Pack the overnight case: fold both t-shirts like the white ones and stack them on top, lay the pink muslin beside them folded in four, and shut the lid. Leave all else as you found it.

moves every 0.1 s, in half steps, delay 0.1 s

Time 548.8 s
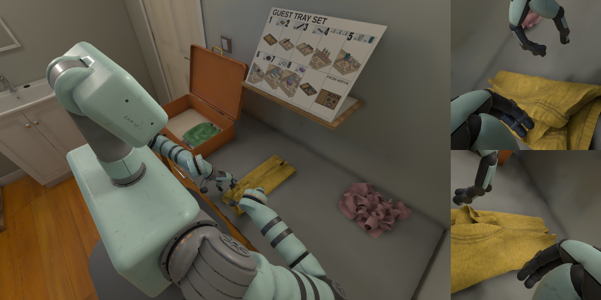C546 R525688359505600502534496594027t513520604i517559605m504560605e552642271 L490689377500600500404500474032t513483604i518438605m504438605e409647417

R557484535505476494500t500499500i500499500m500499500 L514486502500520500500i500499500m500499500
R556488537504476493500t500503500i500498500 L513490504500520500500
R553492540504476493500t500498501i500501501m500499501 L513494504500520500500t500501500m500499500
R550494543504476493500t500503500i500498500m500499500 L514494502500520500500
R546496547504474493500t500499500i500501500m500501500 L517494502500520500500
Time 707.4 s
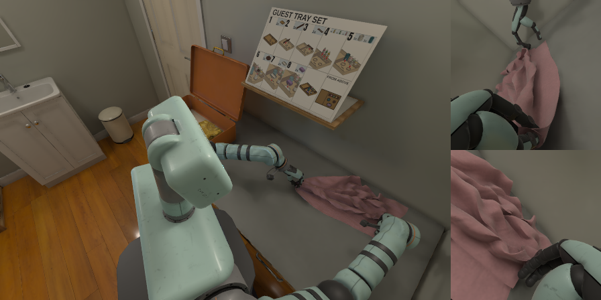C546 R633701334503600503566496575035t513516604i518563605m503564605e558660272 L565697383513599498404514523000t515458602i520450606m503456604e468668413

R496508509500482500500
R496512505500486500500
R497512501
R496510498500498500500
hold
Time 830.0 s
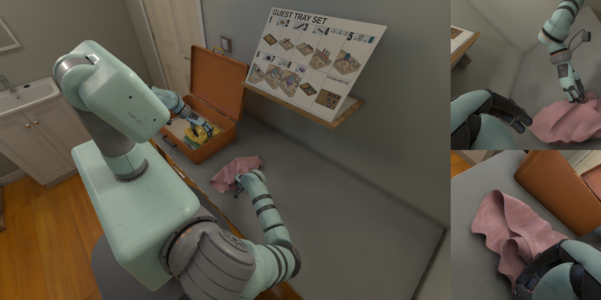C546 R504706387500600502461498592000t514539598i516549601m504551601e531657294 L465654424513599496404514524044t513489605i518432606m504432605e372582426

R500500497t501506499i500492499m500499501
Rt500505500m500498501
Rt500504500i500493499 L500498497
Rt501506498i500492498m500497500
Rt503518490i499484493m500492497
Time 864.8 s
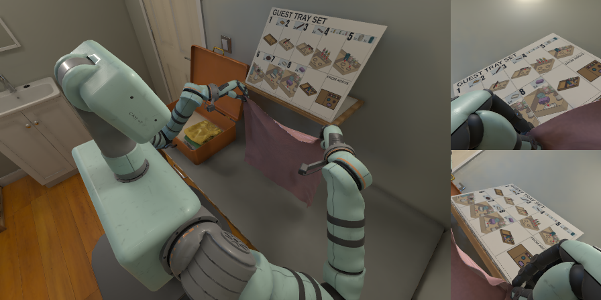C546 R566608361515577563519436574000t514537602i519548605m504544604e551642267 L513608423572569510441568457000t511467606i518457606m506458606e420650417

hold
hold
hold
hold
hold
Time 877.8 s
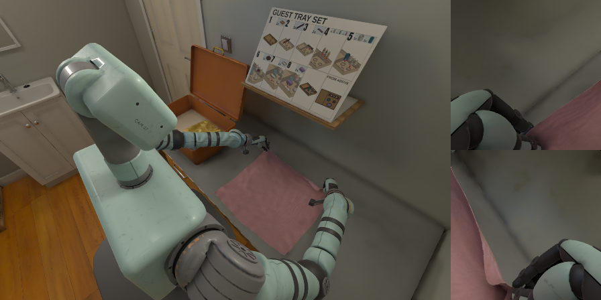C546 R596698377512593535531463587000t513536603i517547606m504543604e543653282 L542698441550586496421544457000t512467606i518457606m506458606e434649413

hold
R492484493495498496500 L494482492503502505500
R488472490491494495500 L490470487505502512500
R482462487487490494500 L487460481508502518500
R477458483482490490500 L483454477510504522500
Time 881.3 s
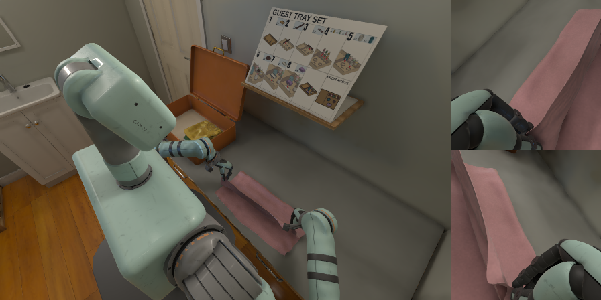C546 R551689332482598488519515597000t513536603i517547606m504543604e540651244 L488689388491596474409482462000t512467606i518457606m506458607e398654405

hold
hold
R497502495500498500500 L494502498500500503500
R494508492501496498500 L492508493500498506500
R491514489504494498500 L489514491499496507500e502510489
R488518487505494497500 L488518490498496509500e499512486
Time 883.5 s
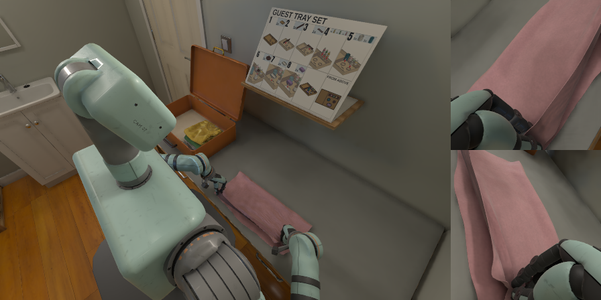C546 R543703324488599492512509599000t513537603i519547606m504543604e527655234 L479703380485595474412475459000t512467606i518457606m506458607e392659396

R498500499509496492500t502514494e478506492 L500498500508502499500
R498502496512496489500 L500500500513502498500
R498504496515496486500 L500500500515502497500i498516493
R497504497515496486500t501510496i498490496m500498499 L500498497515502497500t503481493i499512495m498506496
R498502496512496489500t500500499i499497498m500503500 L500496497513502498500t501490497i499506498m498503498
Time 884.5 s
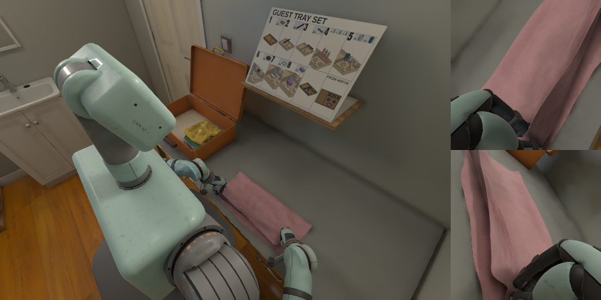C546 R543705324501600507508493599007t513531604i517550605m503550605e518656229 L479704380488599490411485458002t513468604i518454606m503453605e391660393

R498500493i500502500m500502500 L494496495501500498500t500502500i500497499m500498500
R499500492t500488500i500504500m500504500 L495496496501500498500t500508501i500493501m500493500
R499500492i500502500m500502500 L494498498501500498500
R498500493t500488500i500505500m500505500 Lt500510500i500491500m500491500
R498500493 L497498497501500498500t500502500i500498500m500498500
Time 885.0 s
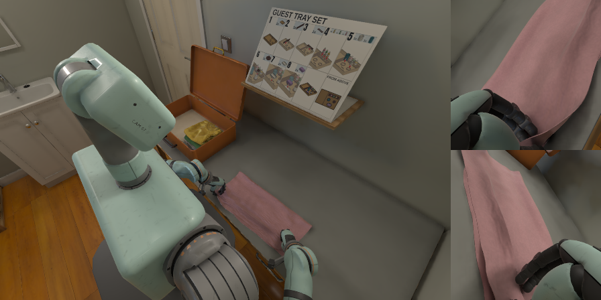C546 R543705322501600507508493599022t513520604i517555605m503555605e518655227 L478704379489599491411486457016t513475604i518446606m503446605e390660392

R498500493t500489500i500505500m500506500 Lt500506500i500495500m500495500
R498500493499500502500t500491500i500504500 L498496499t500502500i500498500m500498500
R498500493t501489500i500505500m500505500 L498496499t500508500i500492500m500492500
R500500494i500504500m500504500 L498496499t500502500i500498500m500498500
R500500494498498499500t501491500i500505500m500505500 Lt500506500i500494500m500494500
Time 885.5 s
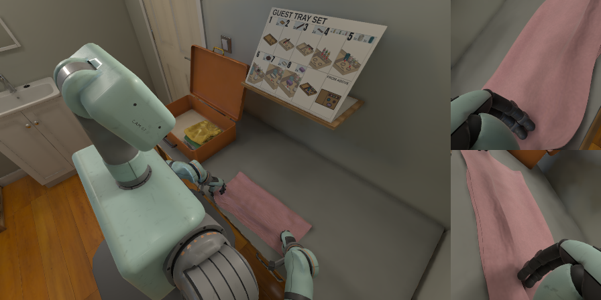C546 R542705320500600506508494599038t512512604i517562605m503562605e518654226 L478704379490599491410487457028t513481604i518440605m503440605e389660392

R498500493t500492499i500505500m500505500 L498496499t500502500i500498500m500498500
R498500493499500502500t500493500 Lt500506500i500494500m500494500
Rt500496500 Li500496500
Rt500505501i500496500m500497500
Rt500514500i500491499m500494499
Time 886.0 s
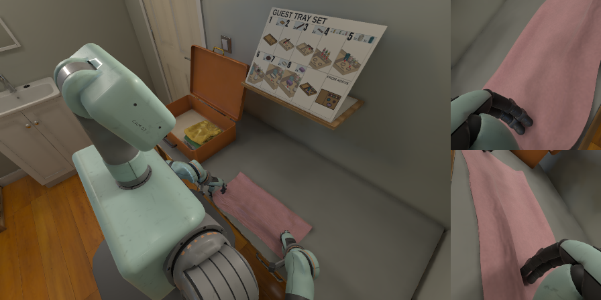C546 R542705319500600505507495600051t513504604i517568605m503568605e519653226 L477703379490599491410487457042t513488604i518433605m503433605e389660392

Rt501522498i500487498m500492498
Rt500503500i500504500m500503500
hold
Rt499491501
Rt499492501
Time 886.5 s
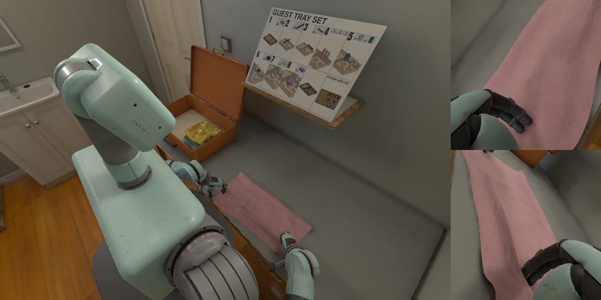C546 R542705319500600505507495600039t513515604i517566605m503567605e519653226 L477703379490599491410487457045t513489604i518432605m503432605e389660392

Rt499492500
Rt500493500
hold
L500496500
hold
hold
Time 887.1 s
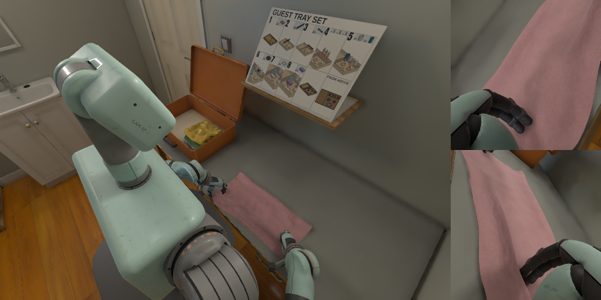C546 R542705319500600505507495600046t512509604i517567605m503568605e519653226 L477703379490599491410487457045t513489604i518432605m503432605e389660392

Rt500498501
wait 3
R498484499t501499500 L500480500
R498468499t500500499 L500464500500502500500m500501500
R497462500501494498500t500502499i500498500m500499500 L501462498501508498500
R496464505501488498500t500508499i500494500m500497500 L504464498500516497500i500501500
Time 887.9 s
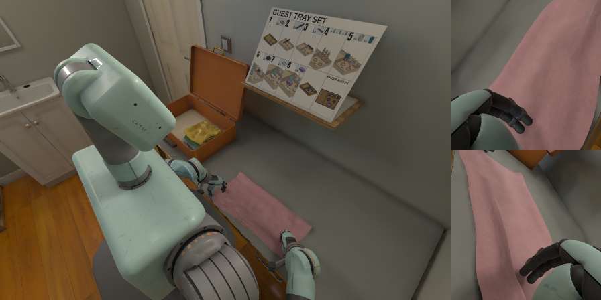C546 R542701319500600505507495600047t513508605i517567605m503568605e519652225 L477699379490599492410487458045t513489604i518432605m503432605e389660392

R489472509500484500500t500501500i500499500m500499500e523492504 L514470499501522496500t500499500
R481478513497482500500t500501500 L526476501502526494500
R474480517498480499500i500503500 L534478500502528494500
R470482522500478500500 L543480500502528494500
R465484525500478500500 L548484499502530494500t500495500i500503500m500502500
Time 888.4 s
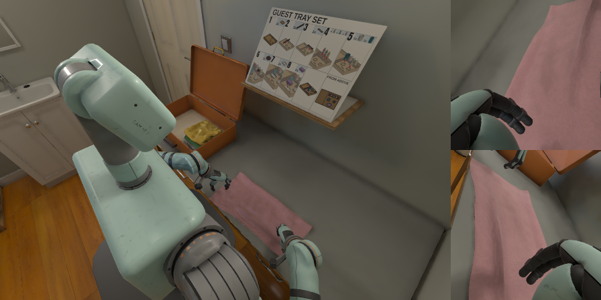C546 R538695322500600504492496600042t513512604i517566605m503567605e526650226 L483692379493600495403492477043t513489604i518433605m503432605e394657400

R462488525500480500500t500501500 L551486499501530493500t500499500i500501500
R461490527499480502500i500499500m500499500 L552486498501528493500t500494500i500504500
R461490527499480502500i500500501m500500501 L554490496502528494500t500501500i500501500
R465492525500480500500t500505500i500497500m500499500e509514532 L551492496502528494500t500501500
R466494524500480500500t500501500i500499500 L548494496501528493500t500502500
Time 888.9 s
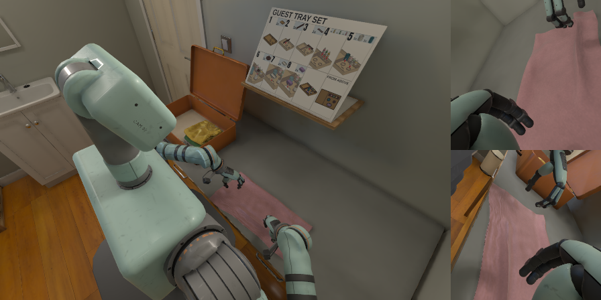C546 R528692330499600504471496596041t513513604i517566606m503567606e531653235 L499689378498600500400498508038t513485604i518436605m503434605e411654409

R468496522500480500500 L548496494500528494500
R469498521500480500500t500498500 L548498494500530497500m500501500
R470500519500482500500 L546498492498530499500t500499500
R472500518498482499500 L546500492498528499500i500501500m501500500
R470500519500482500500 L549502489498528499500m500501500
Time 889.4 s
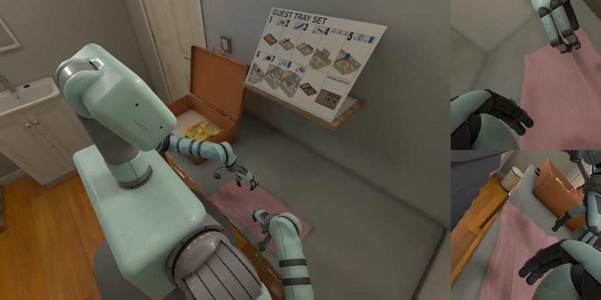C546 R520692335499600503455497589040t513513604i517565605m503566605e534655242 L511689377500600500405500532039t513487604i518435605m503435605e422651413

R470502519500480500500 L549504489500530497500m501500500
R472504518500480500500 L552504489498530496500t500499500m500501500
R470504519500482500500 L552506489498528499500i500501500
R470506519498482499500e498510536 L551508486498528499500t500495500i500504500m500502500
R472506518498482499500 L550510485500528497500t500499500i500501500m500501500
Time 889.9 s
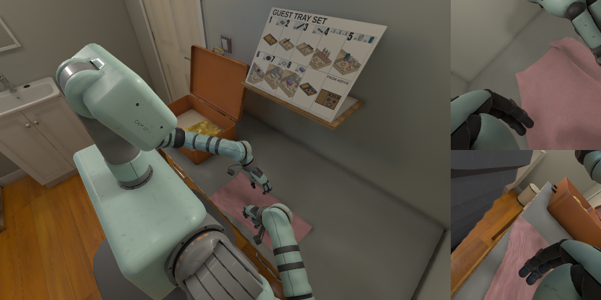C546 R512693341499600502440498580040t513513604i517565605m503566605e536657251 L526691374501600498418502557037t513486604i518436605m504436605e439646414

R478506513500486500500 L540508490500522497500i500499500
R484504510500490500500 L526506494500516497500
L512502495i500499500
hold
L497496500500500500500
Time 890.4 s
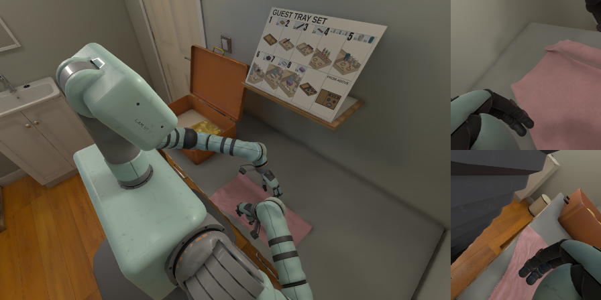C546 R508695344499600501431499572040t513513604i517565605m503566605e536658257 L536694372503600497430504571035t513484605i518437605m504437605e450644409

R497498500
hold
hold
hold
R498504499500498500500
R500512500
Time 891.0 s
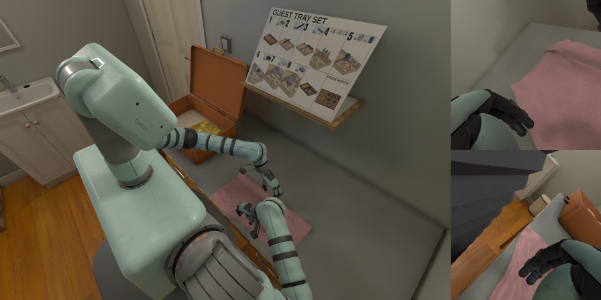C546 R508695344499600502431498573040t513513604i517565605m503566605e536658257 L536694372502600497430504571035t513484605i518437605m504437605e450644409

R500518500500496500500
R500524500500494500500
R497526500
R497524500
R498518499500500500500
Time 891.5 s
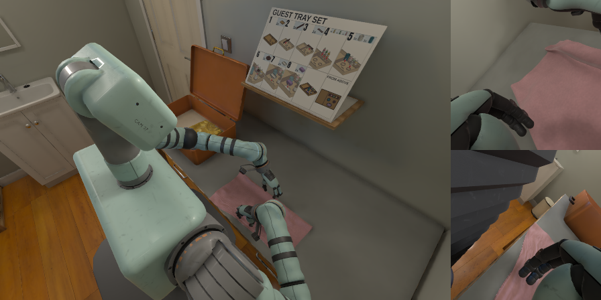C546 R508702345499600501429498570040t513513604i517565605m503566605e534660258 L536694372502600497430504571035t513484605i518437605m504437605e450644409

R498512499
R498506499
hold
hold
R500498503
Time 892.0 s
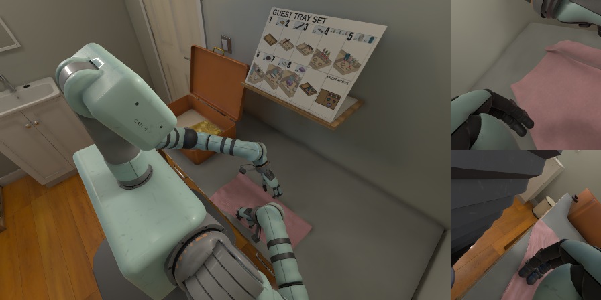C546 R508705344499600501429498570040t513513604i517565605m503566605e533660257 L536694372502600497430504571035t513484605i518437605m504437605e450644409

R503498505
R506498508
R508498509
R508498509
R508498509e499502510
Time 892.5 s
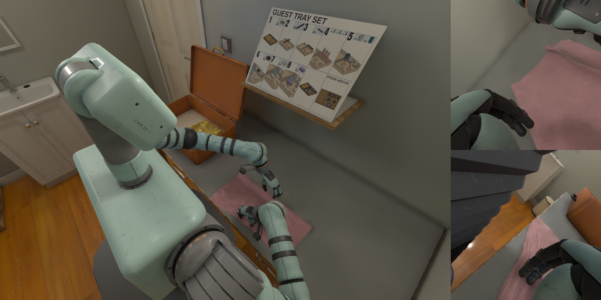C546 R510705347499600501429498570040t513513604i517565605m503566605e535660260 L536694372502600497430504571035t513484605i518437605m504437605e450644409

R509498511e499502510
R509500508t499500500e504500511
R508500507e503500508
R505498504t498500501
hold
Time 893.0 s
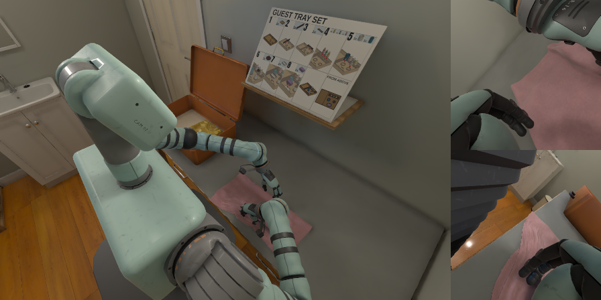C546 R512705349499600501429498570040t514513604i517565605m503566605e535660262 L536694372502600497430504571035t513484605i518437605m504437605e450644409

hold
Rt497499500
hold
R499500502
R500500503498500499500
R503500505497500497500t498500499
R508500509
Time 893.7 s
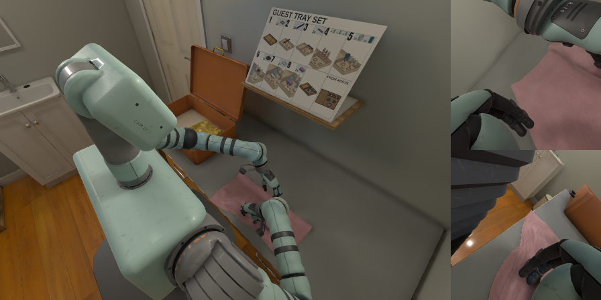C546 R513705350500600500429500570040t512513605i517565605m503566605e536660263 L536694372502600497430504571035t513484605i518437605m504437605e450644409

R509498511
R506496508
R502494504t501500500
R500488500
R498482499t502500500
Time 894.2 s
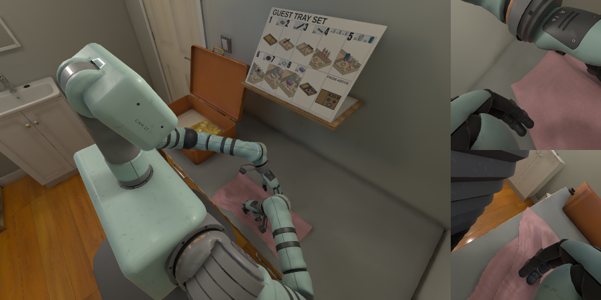C546 R514704351500600500429500570040t511513604i517565605m503566605e537659265 L536694372502600497430504571035t513484605i518437605m504437605e450644409

R498480499500498500500
R497484497
R495488496502498501500
R494488495
R491490492502498501500
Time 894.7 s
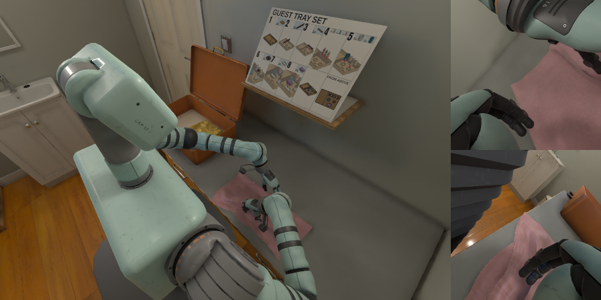C546 R514701351500600500428499569040t513513604i517565605m503566605e538658265 L536694372502600497430504571035t513484605i518437605m504437605e450644409

R488492490500498503500
R485494487502498504500
R483494486503498503500
R486494488502498501500
R491496492
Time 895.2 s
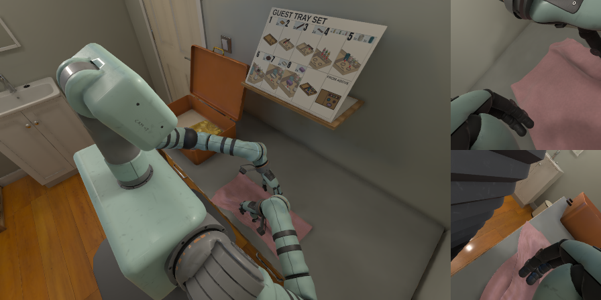C546 R511699348497600502426497568040t513513604i517565605m503566605e538658262 L536694372502600497430504571035t513484605i518437605m504437605e450644409

R494498495
hold
hold
hold
R497498497 L500504500
R494500495500498500500 L501510498502500501500
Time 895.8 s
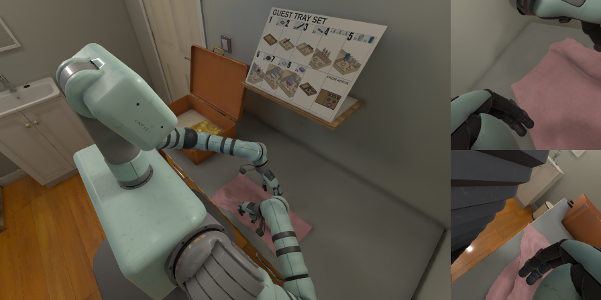C546 R510699347497600502426497567040t513513604i517565605m503566605e538658261 L536694372502600497430504571035t513484605i518437605m504437605e450644409

R492504493503498500500 L501516498
R494506492503498500500 L503520500
R495508493 L500522500502500501500
R495512496500498500500 L500522500
R496514499e487508500 L498524499
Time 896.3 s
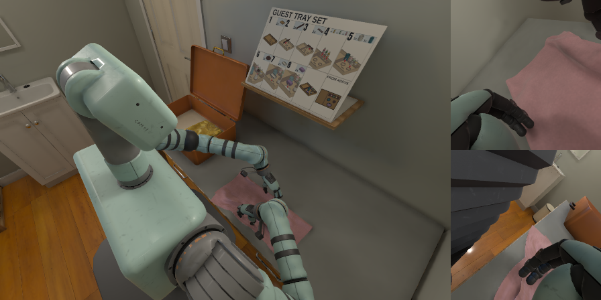C546 R509701346497600503425496566040t513513604i517565605m503566605e536658259 L537699372501600498430502571035t513484605i518437605m504437605e451646407

R497514500 L498522499
R497512500 L497516500
R498508499 L497510500
R498502499 L498504499
hold
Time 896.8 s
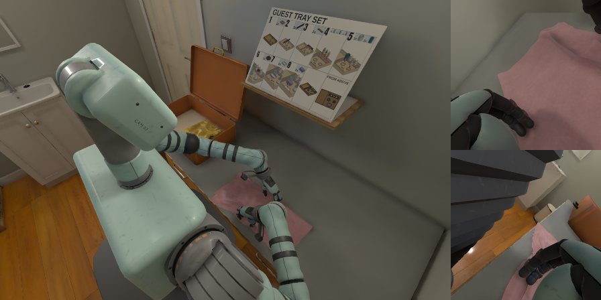C546 R508705346497600503425496566040t513513604i517565605m503566605e534660259 L537705372501600498430502571035t513484604i518437605m504437605e452647405

hold
Rt500500501
R498502499 L497502500
R498504499
Rt501500500 L497504500m500499501
R500506500
hold
Lt501501500
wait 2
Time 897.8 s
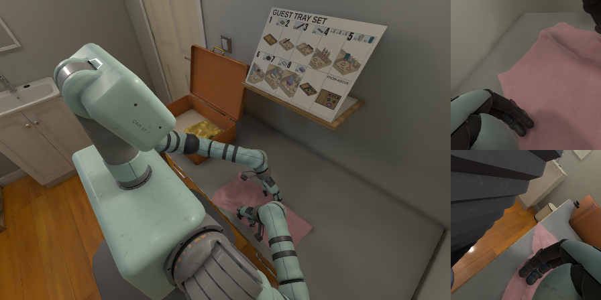C546 R508705346498600503425496566040t513513604i517565605m503566605e534660259 L537705372502600498430502571035t513485604i518437605m504437605e452648404

R498508499500500500500 L497506500
R498510499 L497508500m499498502
R498510499500500500500 L497508500502500501500
Rt500503501i500497500m500497500 Lt500498500i500503500m500501501
R500510500500500503500t501504500i500498500m500499500 L497510500500500500500t501496500m500501500
R501510498502500504500t501512498i500493499m500497499 Lt501488498i500508498m501504499
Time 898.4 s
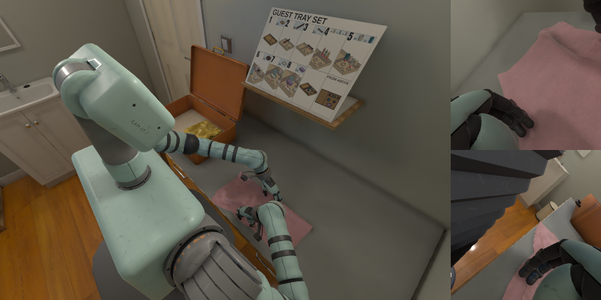C546 R508705346499600502425498566040t512513604i517565605m503565605e534660260 L537705372502600499430502571034t512485604i518437605m503437605e452647404

Rt502520496i500489498m500494499 Lt502481496i500512497m501506499
R498510499503500505500t502522496i500488498m500494499 L499508502497500500500t502479495i499511497m501507499
Rt502520496i500491498m500494499 L499508502t502484496i499508498m500507499
R497508500503500505500t502514496i500493498m500494499 L496506502498500499500t501490497i500506499m500507499
R497506500t501509498i500495499m500494500 Li500505499m500506500
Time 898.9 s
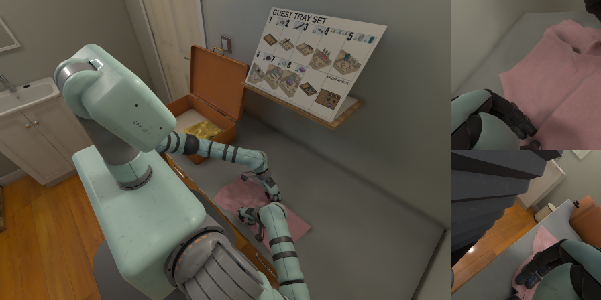C546 R509706345496600503425495566010t513532601i517550603m503558603e534660259 L537705372503600497430504571005t514465600i517451602m504444603e451648404

R498504499502500501500t501506499i500496499m500494500 L495504503500500500500t501495499i500505499m500505500
R500504497502500501500i500496499m500494500 L496504502500500500500t501494499i500506499m500505500
Rt500505499i500496499m500494500 L496504502500500500500t501493498i500507498
Rt500505498i500496499 Li500508498m500506499
R501504498500500500500t500506498i500496499m500495500 Lt501492497m500506499
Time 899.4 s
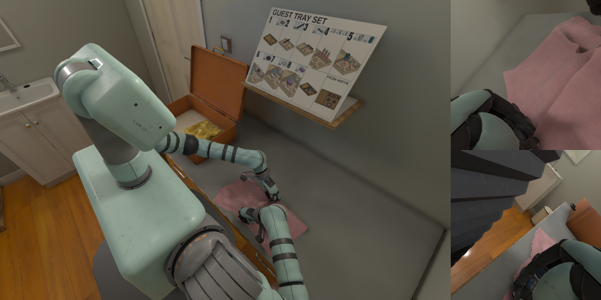C546 R508706346494600506425492566000t514538600i518545602m503552603e533660258 L537705372504600497430505571001t514464601i518452603m504448604e451648404

Rt501506498i499495499m500495500 Li499509498
Lt501491497i499509497m500505499
Rt501507498i499494499m500496500 Lm500505499
Ri500493498m501496500 Lt501489496i500509497m500505499
Rt502508497m501496499 Li500510497
